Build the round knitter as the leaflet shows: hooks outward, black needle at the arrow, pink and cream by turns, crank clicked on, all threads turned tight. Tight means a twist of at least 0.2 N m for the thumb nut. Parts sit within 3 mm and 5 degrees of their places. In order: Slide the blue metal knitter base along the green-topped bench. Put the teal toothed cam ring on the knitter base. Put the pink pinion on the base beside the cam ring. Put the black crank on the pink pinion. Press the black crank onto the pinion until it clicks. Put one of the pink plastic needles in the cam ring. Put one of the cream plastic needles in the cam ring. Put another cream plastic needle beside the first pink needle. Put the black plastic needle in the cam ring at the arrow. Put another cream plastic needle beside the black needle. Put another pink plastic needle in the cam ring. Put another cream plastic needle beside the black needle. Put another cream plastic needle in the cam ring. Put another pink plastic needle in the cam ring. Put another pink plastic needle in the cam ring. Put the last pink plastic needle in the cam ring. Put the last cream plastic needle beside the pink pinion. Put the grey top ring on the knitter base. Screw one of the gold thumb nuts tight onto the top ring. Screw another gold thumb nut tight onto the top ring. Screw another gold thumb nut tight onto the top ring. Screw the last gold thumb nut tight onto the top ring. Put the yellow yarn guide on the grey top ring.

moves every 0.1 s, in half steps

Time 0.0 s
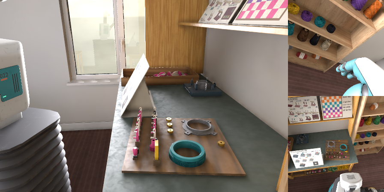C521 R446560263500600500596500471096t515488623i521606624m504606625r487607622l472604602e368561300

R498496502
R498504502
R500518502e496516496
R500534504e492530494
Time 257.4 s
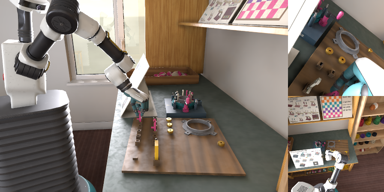C521 R495604469500600500600500491000t515535624i517554626m506544573r490540565l479539559e435497431

Rt501512496l501501497
Ri502488495m500500497r500500497
Ri502488496m500500497r500500497l501500497
Rm500500497l500500498
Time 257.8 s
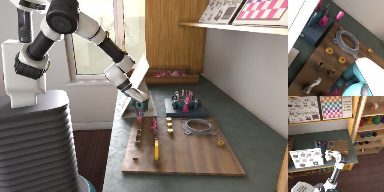C521 R495604469500600500600500491000t515536624i516554626m506544569r490540561l479540556e435497431

Rm500500497r500500497l500500498
Ri502487495m500500497l500500498
R496492502
R496486502m500500497r500501498l500501498
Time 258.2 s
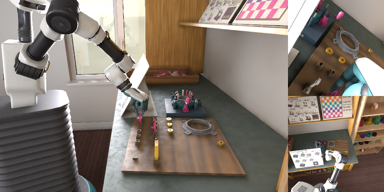C521 R495604469500600500600500491000t515536624i516554626m506544566r490540559l479540553e435497431

R496478502
R496474502
R498470501m500501498r500501499l500501499
R498464501
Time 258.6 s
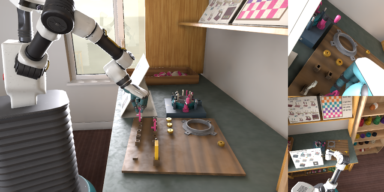C521 R495599469500600500600500491000t515536624i516553626m506544563r490541557l478541552e433497428

R498444501
R498422501t502511497r500501499l500500499
R499396498500502500500
R506388489500508500500
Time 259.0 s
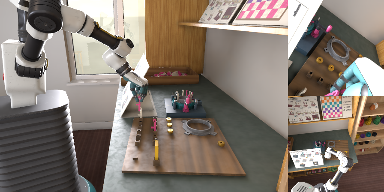C521 R495584468500600500599500490000t515536624i516553626m506545563r490542556l478542551e426495421

R527412461499526498500
R552448427499548498500
R564480404498562496500
R565494395498568496500
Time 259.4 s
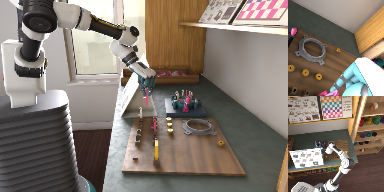C521 R505575454502600500591498459000t515536624i516553626m506545563r490542556l478541551e423495418

R559496398498568496500
R553496398497570497500
R549494400494572496500
R546496403494570496500
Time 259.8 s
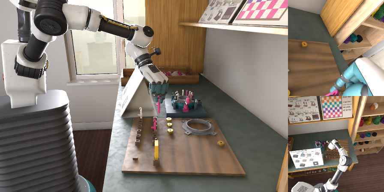C521 R516575434502600497563496423000t515536624i516553626m506545563r490542556l478541551e429497423

R541496410494570496500
R534496421495564498500
R521496450497542497500
R507496480497518499500
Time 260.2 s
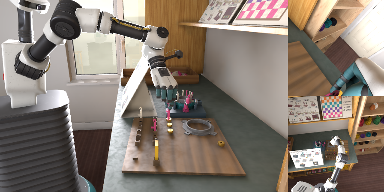C521 R522575421502600494532494405000t515536624i516553626m506545563r490542556l478541551e438501430

hold
hold
hold
B501502504
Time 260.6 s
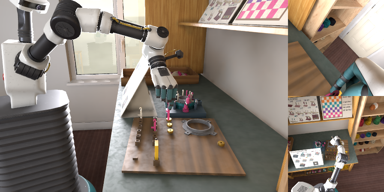C521 R522575421502600494532493405000t515536624i516553626m506545563r490542556l478541551e438501430

B506507515
B512516532
B517524548
B521531561
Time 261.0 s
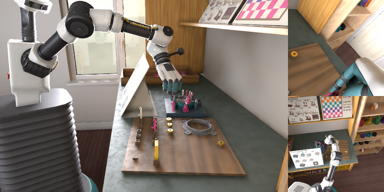C521 R531575447503600494541494409000t515536624i516553626m506545563r490542556l478541551e445501445

B524535570
B525537572
B525537572
B523533565
